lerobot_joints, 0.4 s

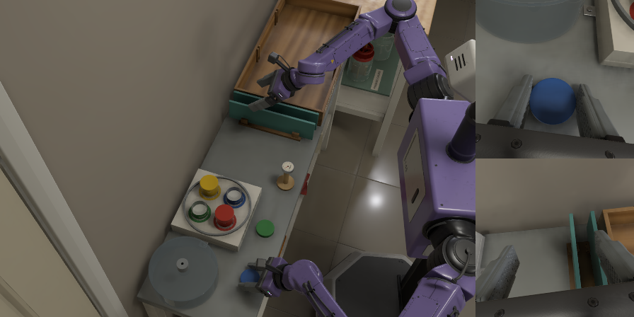R joints 134 77 44 128 31 72 51, 545 -332 187, 72 -13 -68, -18 -98 0, 94. L joints 98 62 51 123 7 45 72, 527 194 21, 69 -23 -68, -32 -95 0, 54. Torso joints 761. Camera 490 764 1395, 6 -57 -82, -100 -10 -1
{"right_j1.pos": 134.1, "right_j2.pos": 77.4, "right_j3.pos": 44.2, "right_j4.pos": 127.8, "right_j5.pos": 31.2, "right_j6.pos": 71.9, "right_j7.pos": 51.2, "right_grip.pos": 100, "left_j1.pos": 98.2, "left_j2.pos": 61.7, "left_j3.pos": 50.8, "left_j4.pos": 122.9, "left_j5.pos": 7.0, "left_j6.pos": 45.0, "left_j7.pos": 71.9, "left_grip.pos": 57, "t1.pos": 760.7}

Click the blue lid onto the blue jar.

{"right_j1.pos": 134.1, "right_j2.pos": 77.5, "right_j3.pos": 44.2, "right_j4.pos": 127.9, "right_j5.pos": 31.2, "right_j6.pos": 72.0, "right_j7.pos": 51.2, "right_grip.pos": 100, "left_j1.pos": 101.6, "left_j2.pos": 62.6, "left_j3.pos": 50.4, "left_j4.pos": 124.7, "left_j5.pos": 10.7, "left_j6.pos": 45.8, "left_j7.pos": 69.1, "left_grip.pos": 47, "t1.pos": 760.7}
